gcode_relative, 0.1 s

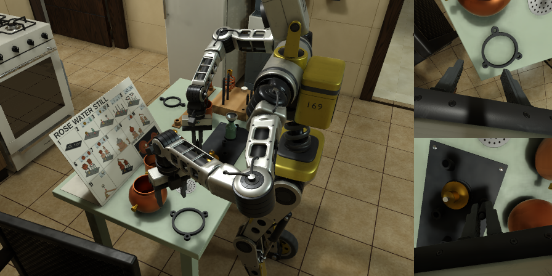R 328 72 71, -11 23 -97, 90 44 0, 11. L 263 408 149, 0 0 -100, -62 -78 0, 66. Base. Camera -114 1033 945, 30 -72 -62, -92 -39 0

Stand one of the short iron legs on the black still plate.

T1 G91 G1 X0.0 Y0.0 Z0.0 A0.0 B0.0 C0.0 S32.0
